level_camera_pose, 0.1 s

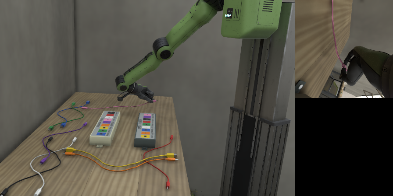R 59 466 1587, 85 49 -18, 17 5 98, 2, tips 18 35 106, 19 59 108, 7 45 63, -10 43 56. Base. Camera 543, 1 27 96, 100 -4 0
R515616647585549482517505598002t500500500i500500500m500500500r500500500 B500500500

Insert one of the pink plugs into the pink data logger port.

R516609641592532477519517597001t502513492i502486491m500499501r500499501
